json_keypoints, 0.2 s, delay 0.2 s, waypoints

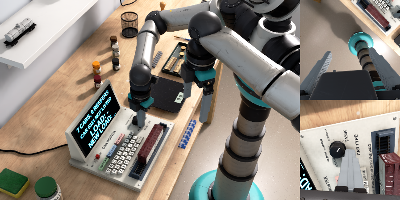R 376 -130 43, 0 0 -100, -49 87 0, 0. L 322 130 365, 0 0 -100, 0 -100 0, 80. Camera 656 678 1011, -26 -66 -71, -93 36 0
{"right": {"points": [375.7, -130.5, 162.5, 381.0, -139.2, 42.5, 371.3, -121.7, 42.5]}, "left": {"points": [322.3, 130.1, 484.9, 322.3, 79.9, 364.9, 322.2, 179.9, 364.8]}}

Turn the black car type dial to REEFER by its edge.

{"right": {"points": [373.0, -136.1, 162.5, 379.1, -143.0, 42.5, 366.5, -127.5, 42.6]}}
